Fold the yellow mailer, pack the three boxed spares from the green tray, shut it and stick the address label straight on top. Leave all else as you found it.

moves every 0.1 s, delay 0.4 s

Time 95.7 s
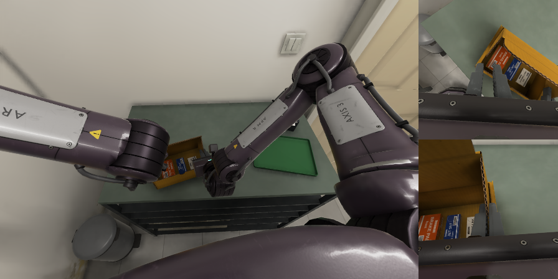C552 R493643346472547584595503530002e558548327 L453615315470585543565486575014e418512277 E484552

L506486506496484492500e502493494
L507489507496484492527
L508493509496484492500
L507496512496484492500
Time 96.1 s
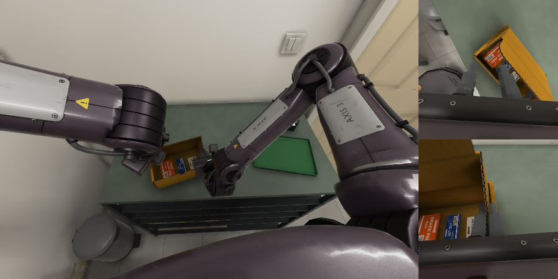C552 R494643346472547584595503530002e558548327 L456608316472591530542484589033e419505272 E484552

L507500513497484491500
L507502515497484491500
L507504516496485492500
L507505517496485492500
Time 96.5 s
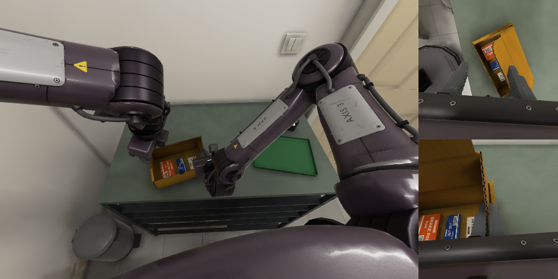C552 R494643346472547584595503530002e558548327 L459603321479596516514486598060e419505272 E484552

L507506517497484492500
L507505517497484492500e503513511
L507505518497484491500e504513511
L505504514497488493500
